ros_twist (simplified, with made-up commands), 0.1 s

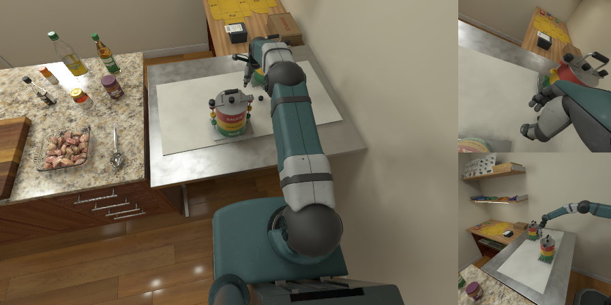R 783 26 178, -24 21 -95, 92 -27 -29, 37, tips 15 21 124, 24 72 125, 6 73 125. Base. Head -4 62. Camera 4 168 934, 46 -3 -88, -7 -100 0

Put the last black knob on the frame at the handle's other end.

twist: {linear: {x: 0.053, y: -0.163, z: -0.150}, angular: {x: -0.19, y: -0.42, z: 0.30}}
gripper: {position: 0.037}
thumb: {thumb_x: 0.000, thumb_y: 0.000, thumb_z: 0.000}
index: {index_x: 0.000, index_y: 0.000, index_z: 0.000}
middle: {middle_x: 0.000, middle_y: 0.000, middle_z: 0.000}
cmd_vel: {linear: {x: 0.000, y: 0.000}, angular: {z: 0.00}}
head: {pan: 0.00, tilt: 0.00}
